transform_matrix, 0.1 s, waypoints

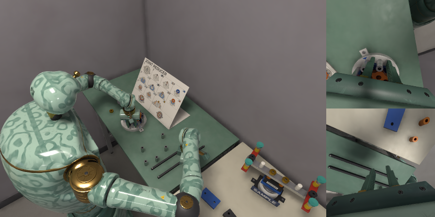R 468 -281 115, 0 0 -100, -81 -59 0, 30. L 406 139 46, 0 0 -100, -81 59 0, 33. Base. Camera 81 -624 1002, 42 57 -71, 80 -60 0
right matrix: 0.588 -0.809 -0.003 0.468 -0.809 -0.588 -0.003 -0.281 0.000 0.004 -1.000 0.115; gripper: 0.030
left matrix: -0.585 -0.811 0.000 0.406 -0.811 0.585 0.002 0.139 -0.001 0.001 -1.000 0.046; gripper: 0.033
base: 0.000 0.000 0.000

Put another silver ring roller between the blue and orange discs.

right matrix: 0.583 -0.812 -0.003 0.468 -0.812 -0.583 -0.003 -0.281 0.001 0.004 -1.000 0.115
left matrix: -0.587 -0.810 0.004 0.405 -0.810 0.587 0.007 0.137 -0.008 0.001 -1.000 0.048
